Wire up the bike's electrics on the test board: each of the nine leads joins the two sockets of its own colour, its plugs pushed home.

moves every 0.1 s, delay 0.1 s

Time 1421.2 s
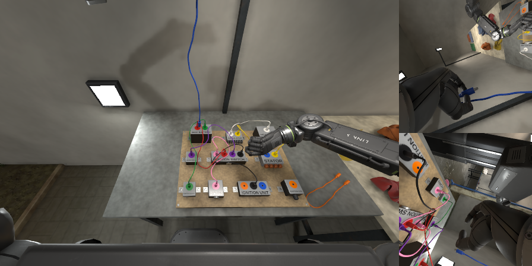C551 R540604324428548550443500418010t514523591i515555592m505536562r492534555l482533550e623563264 L498501338531539587405509530001t514471590i515452592m505462552r492464546l482465542e400511280 E500550

R440482520502510503500t500501499i500499500m500500501r500500501
R441484521502510502500t501508498i501495498m500500499r500500499l501500499
R442486523502510502500t501501500i500501500m500501500r500500499l501500500
R448488524502509502500t500501501r500499500
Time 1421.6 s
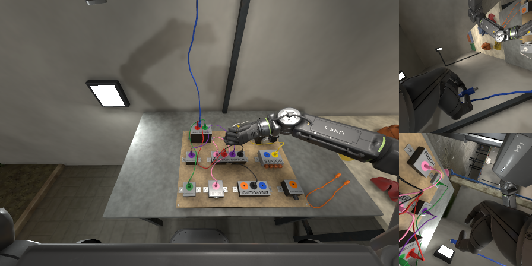C551 R521599332433545558434500424005t514526589i515550590m505536562r492534555l482533549e616564276 L498501338531539587405509530001t514471590i515452592m505462552r492464546l482465542e400511280 E500550

R455491523501507502500m500500501r500500501l500500501
R466494520501505501500
R476497516
R486498510
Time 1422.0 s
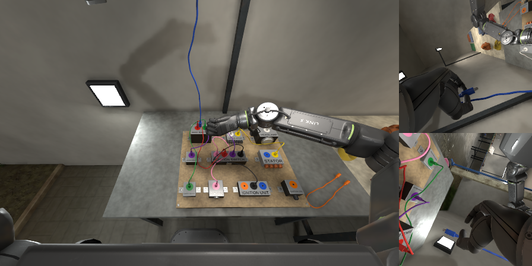C551 R507596340436544563429499430008t514525591i515554591m505537562r492534556l482533550e609563286 L498501338531539587405509530001t514471590i515452592m505462552r492464546l482465542e401511279 E500550

hold
hold
hold
hold
R499505501501500500500
